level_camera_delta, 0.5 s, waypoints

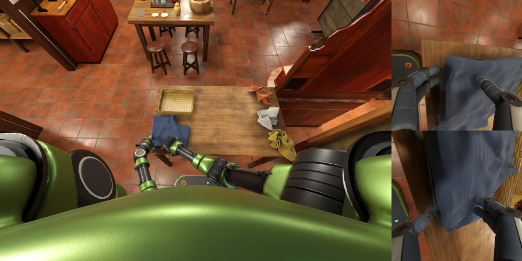R -150 953 310, 0 82 57, 0 -57 82, 61, tips 0 -40 145, 12 38 146, -12 39 146. L -326 954 314, 0 94 34, 0 -34 94, 63, tips 0 41 145, 12 -39 146, -12 -39 146. Base. Head 0 66. Camera 1813, 0 91 41, 100 0 0

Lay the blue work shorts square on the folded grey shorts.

R500492494497500500499t500501500i500501500m500500500 L500496492496500500498t500498500i500501501m500501500 B500500500 E501500
